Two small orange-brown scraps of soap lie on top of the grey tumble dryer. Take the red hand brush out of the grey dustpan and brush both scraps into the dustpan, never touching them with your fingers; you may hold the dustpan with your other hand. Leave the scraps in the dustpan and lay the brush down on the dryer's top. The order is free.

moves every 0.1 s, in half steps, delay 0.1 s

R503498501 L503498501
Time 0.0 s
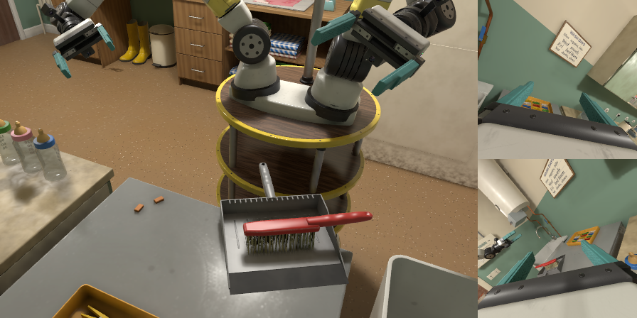C537 R414579449548507413420543459110e445521535 L540546372429507430432465565110e600495494

R510500498501498502500 L502506499502498499500
R521504492500496504496 L500518496503496497495
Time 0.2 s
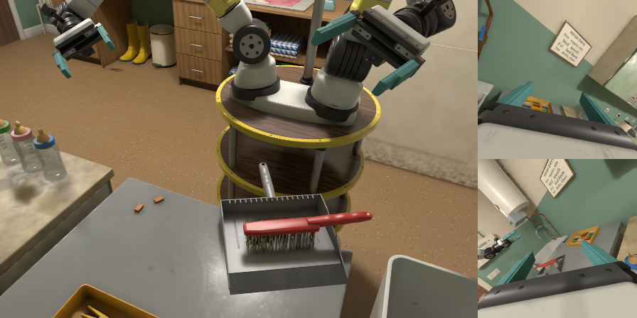C537 R414579449549507413420543459110e445521535 L540546372429507430432465565110e600495494

R538508483498490507500 L499540487504494494500
R560514472499484509497 L496562478508490493490
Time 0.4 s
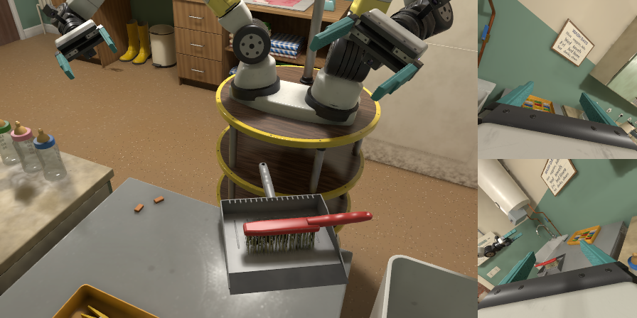C537 R417580448550508414420541457106e445520535 L540548371431509429430466563106e599495494

R578520463499480513500 L494582472513484489500
R591524458500476517496 L493598471516480485494
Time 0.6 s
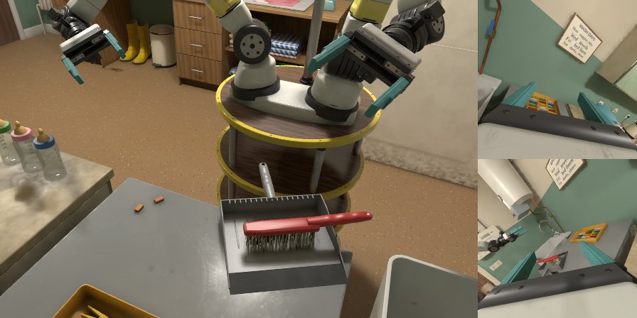C537 R424582444556510418421538451103e446520533 L539557368434514426426466558100e598496490

R597524456500474517500 L491604478516480485500
R598524454498474518496 L489606487516480485494
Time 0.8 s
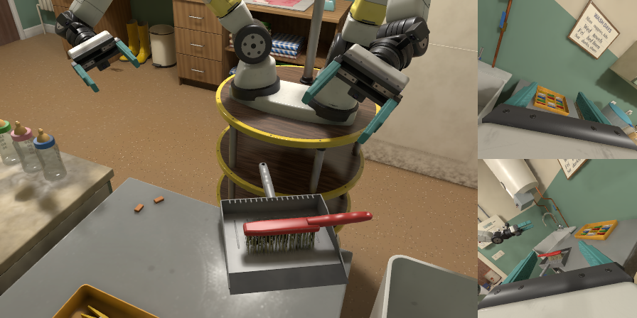C537 R434585439563513423424532444099e447519530 L538568364441523422420467550094e597496484

R575520467499480513500 L492582497514482486500
R541510484501488508500 L495544504509488490500
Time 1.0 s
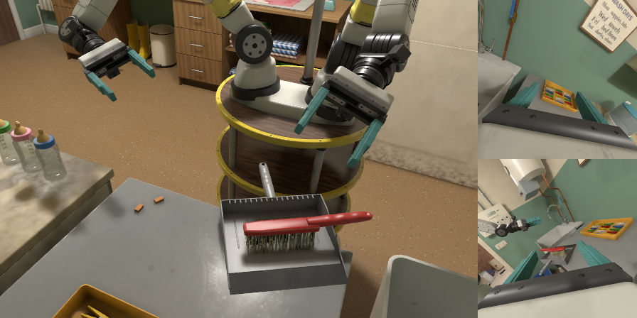C537 R444588433569517429428527436095e447519526 L536580363448530420415469543088e594497478

R521504494500494504500 L499518509505494496500
R518502495499496503500 L500514506504496499500
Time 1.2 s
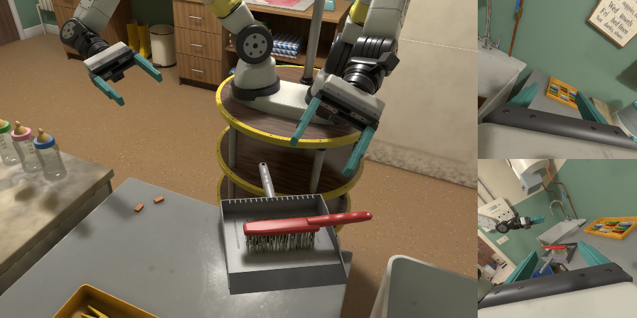C537 R447589432571519432430526434095e448519524 L536583364452534419413470539088e592497477

R517502493501496502500 L500516504503496497500
R517502493501496504500 L500516504503496497500
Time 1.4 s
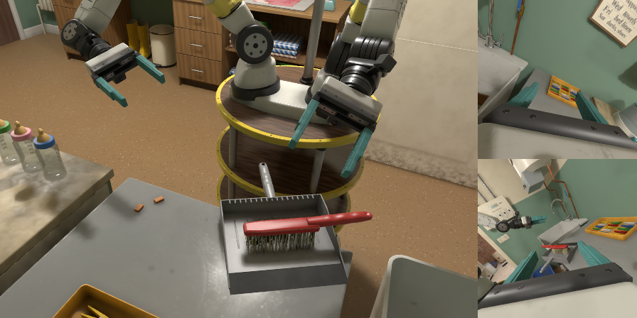C537 R449590431572519433430525433095e448519523 L535585364454535419412470537088e592498476

R517502493500496504500 L500516504504496499500
R517502493499496503500 L498520505504496499500e473500491
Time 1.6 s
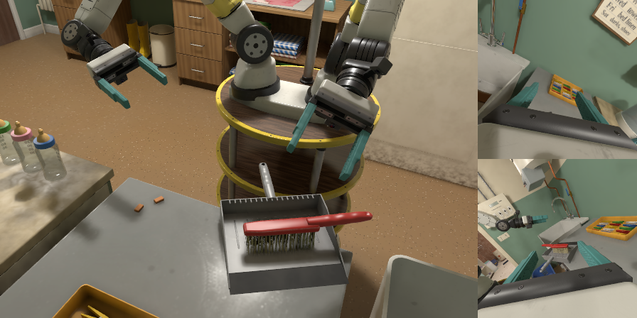C537 R451590430572520434431524432095e448518523 L535587365455537418411471535088e591498476

R517504493499496503500 L498518507503496497500e458498497
R516504496500496504500 L497512508e454498503
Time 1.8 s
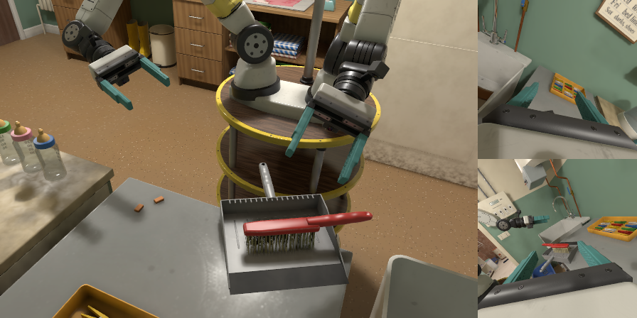C537 R452591429573520435432523431095e448518522 L535589365457538418410471534088e589498475

R518502495 L501514504503496497500e454500503
R517502493501496502500 L500516504503496497500e451500502
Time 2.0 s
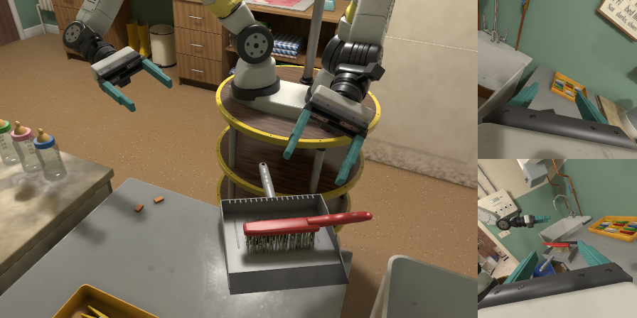C537 R454591429574522436433522430095e449518521 L534591366458539418410472533088e584497475

R519504493501494504497 L498516507503496497494e444502505
R528508489500492506500 L497524514504492494500e424504514
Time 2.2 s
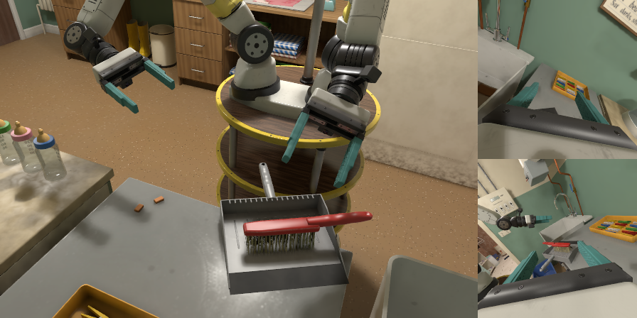C537 R456592428575522438434522428095e449518521 L534593366460541418409472531088e579497476

R539508485498490507500 L495532521506490493500e401508521
R542510482498490507500 L492534524506490493500e392514527
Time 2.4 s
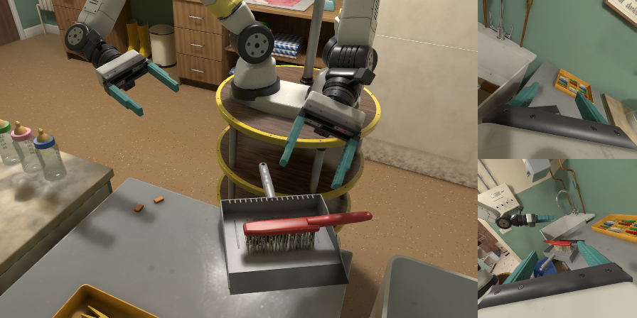C537 R459593426576524440436520426092e449518519 L533596368463544418407474528088e572498478

R542512482498490507500 L494534524507490491500e396520530
R553514477500486511496 L491542533509488490495e381532542
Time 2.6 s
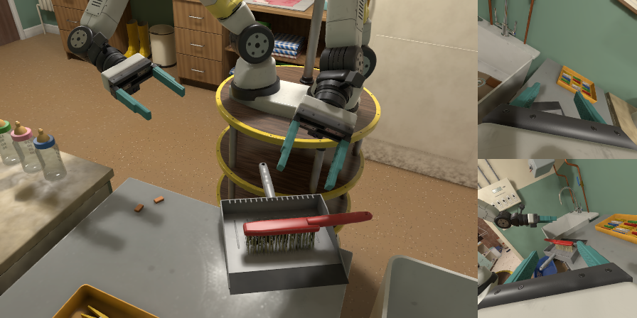C537 R464594424578526443438518423092e449518517 L532600370467547418406476524082e561499481

R574520465501480514500 L486558557512484487500e353552568
R590526456500476517496 L482566576516480485495e349566593
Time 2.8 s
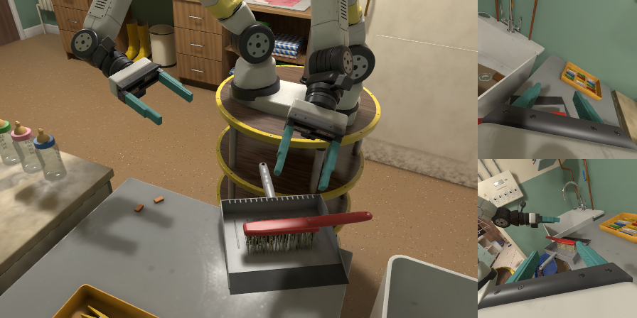C537 R470596421580529448442516420088e450519515 L531606375473552419404479518077e549502485

R595526457498474518500 L482562586516478485500e378568605
R595526457498474518497 L484554592514480486496e415562608
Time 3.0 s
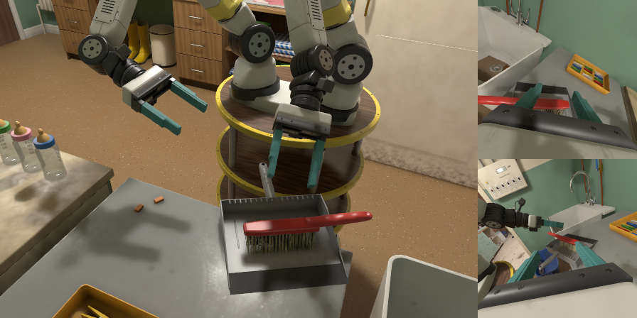C537 R480599416583534456450512414084e451519509 L528613383483558420402484509072e532509495

R594526455498476518500 L484548596514482486500e445552607
R594526455498476518496 L484544598514484486496e471542601
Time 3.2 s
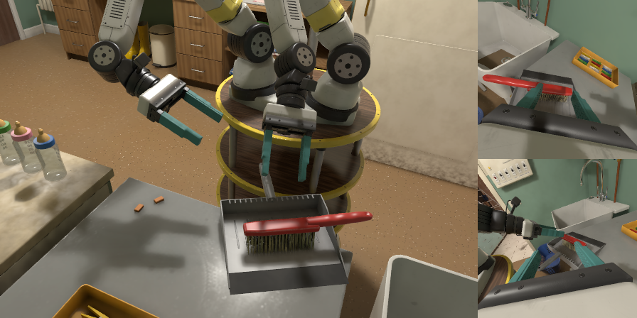C537 R490602411585539465458509410081e452521503 L526619394491563422401488502068e523515508

R594528455499476520500 L484538596512484487500e493528588
R594528455499476520496 L486532587511486489500e510512565
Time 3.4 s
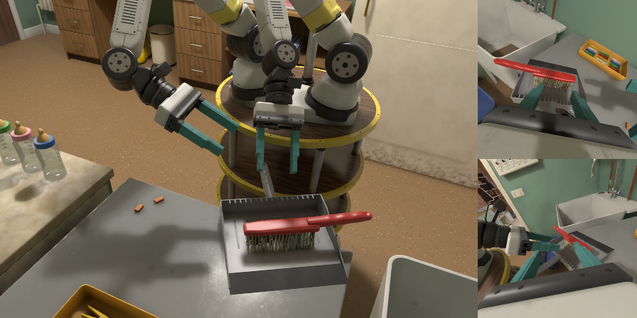C537 R501605405585545473467506406077e454522496 L524623405499566425400494495064e519521520

R592526456498474518500 L491526570510490492500
R590528455498474518497 L495520547509492495500
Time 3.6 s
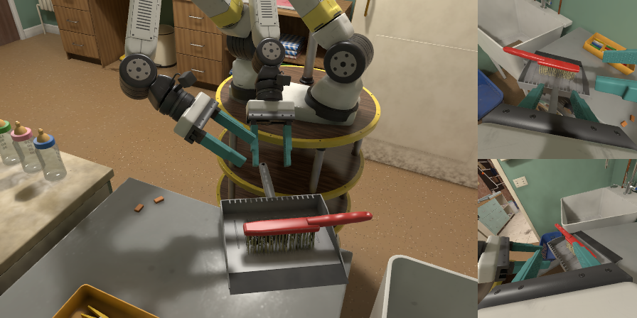C537 R511609400584551481476503403073e458524488 L523626414506569427401497490064e520523529

R592528454498476518500 L495512526
R592528456498476518496 L498504511502498499497
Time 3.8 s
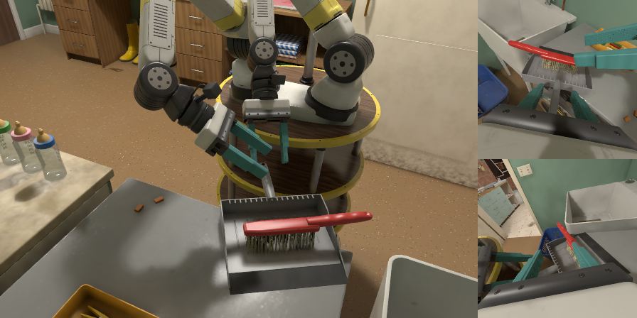C537 R521612395582556489486502401070e462527479 L522628418509570429401499487064e521522532

R590526456498476518500 L501500504502500499497
R572520464498480516500e547534439
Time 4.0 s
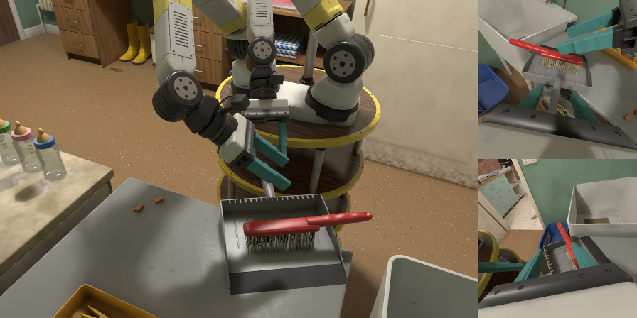C537 R531615390579561497496501400066e468530471 L522628418509570429401500487064e522522532

R538510481e510526470 L503500501
Re485518495 L501500502500500500497
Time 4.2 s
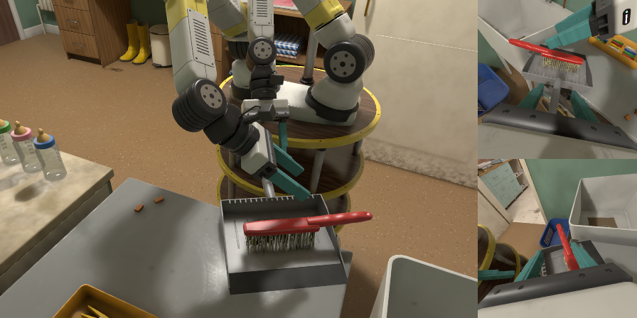C537 R538617386576565502503500400066e474533464 L522628418509571430401500487061e522521532

R506500500498500501496e485516495
R533508485500490506500e516526470 L501498502
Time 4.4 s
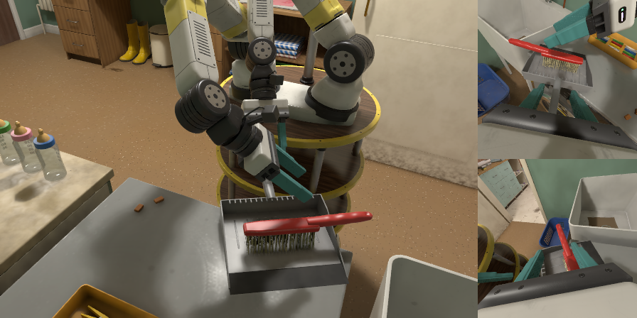C537 R538617386576565502503500400062e473535463 L522629418509571430401500487061e522521532

R556516474500484511500e539540451
R553516475500486511500e532540455
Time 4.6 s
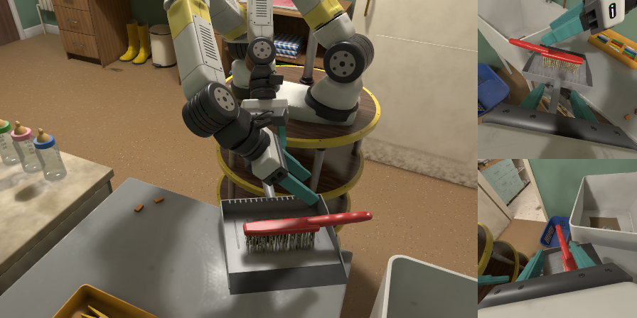C537 R542619383573568506508500400062e474537461 L522628418509571430401500487061e522521531

R532510483498492507500e517532472 L503500501
R515502494e506518487
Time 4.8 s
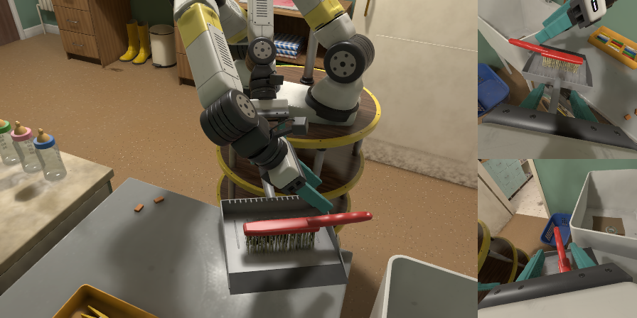C537 R547621381571570509512500401062e478542456 L522628418509571430401500487061e522521532

R506500500
R501498502500500500500 L501498502
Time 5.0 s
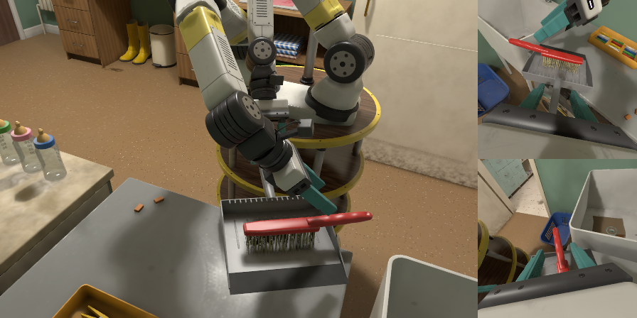C537 R548621380570571509513500401062e478543454 L522629418509571430401500487061e522521532

hold
hold
R503500501
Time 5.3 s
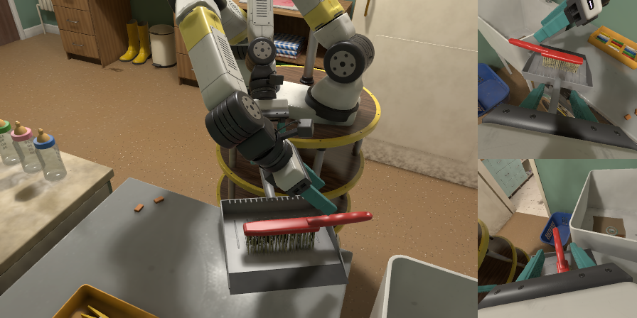C537 R548621380570571510513500401062e478544454 L522629418509571430401500487061e522521532

hold
R503498503 L503498503
R503498503
hold
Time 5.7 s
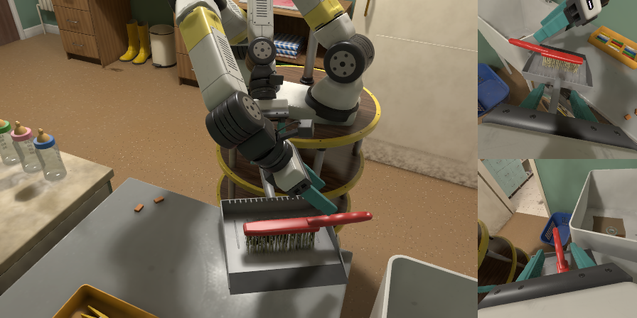C537 R548621380570571510513500401062e478543454 L522628418509571430401500487061e522521532

hold
hold
Le500498494
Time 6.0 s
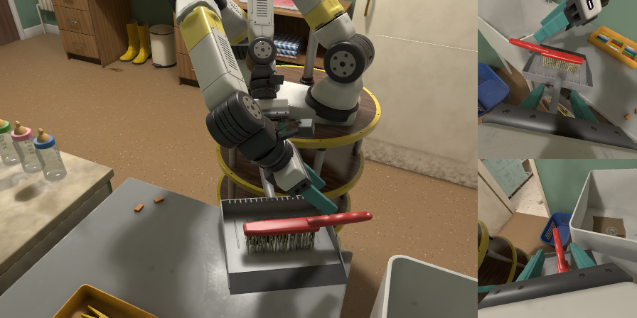C537 R548621380570571509513500401062e478543454 L522628419509571430401500487061e523521532

Le503494490
Le504492488
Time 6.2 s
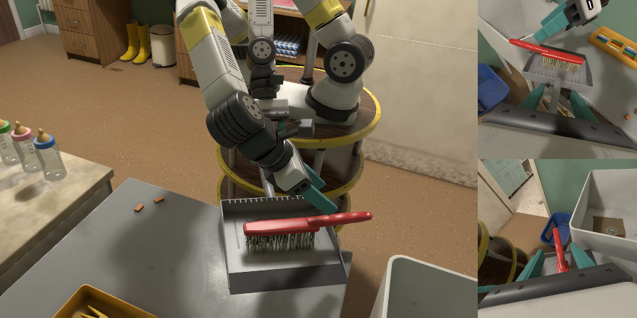C537 R548621380570571509513500401062e478543454 L522628419509571430401500487061e523521532

Le504492488
Le505490485
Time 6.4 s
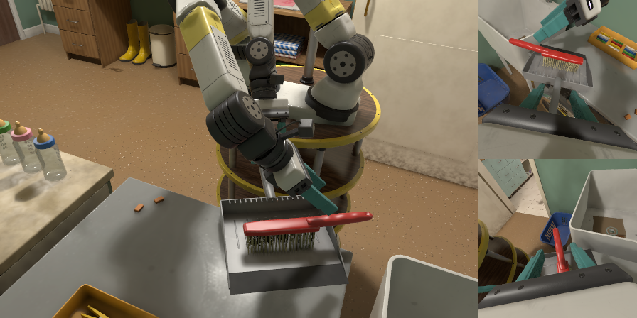C537 R548621380570571509513500401062e478543454 L522628419509571430401500487061e523520531

Le506488483
Le509486479
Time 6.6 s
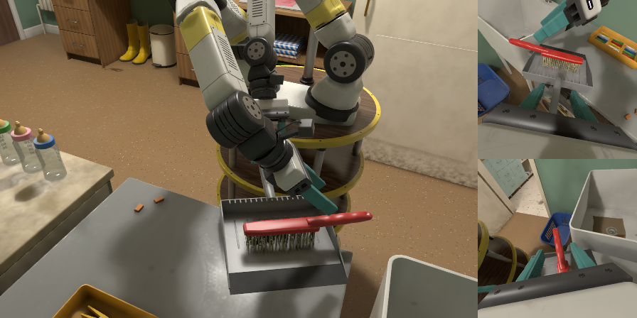C537 R548621380570571509513500401062e478543454 L522628419509571430401500487061e524519530

Le513482473
R505502502500500500497 L502502499498500501497e505488474
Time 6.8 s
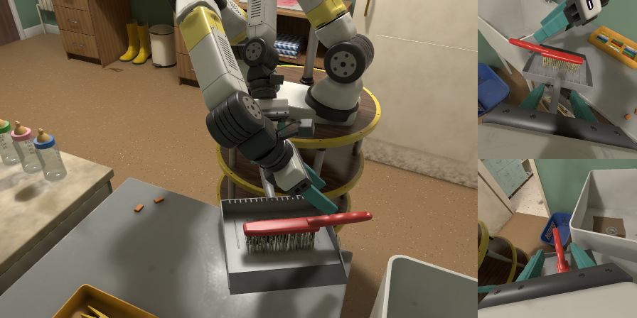C537 R548621380570571509513500401062e478543454 L522628419509571430401500487061e525517528

R512512504 L502514495e479514489
R515518505 L503520492e463528499
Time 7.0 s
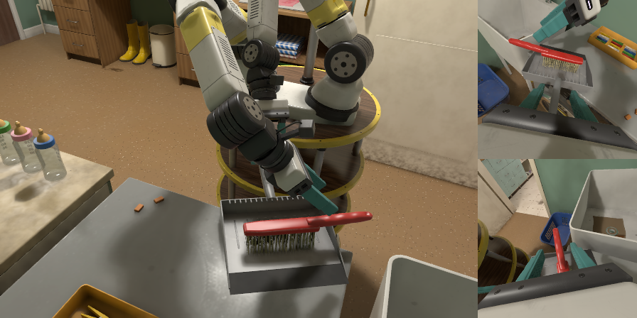C537 R549621380570571509513500401062e479544454 L522629418509570430401500487061e527516525

L503512497e485508484
R503502503 Le515476462
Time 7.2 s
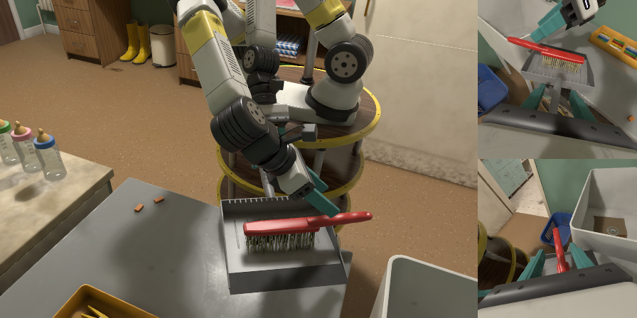C537 R550624381570570510513500401059e479544453 L522632417509570430401500487058e523519525

Le531462443
L501498502502500499500e535462435
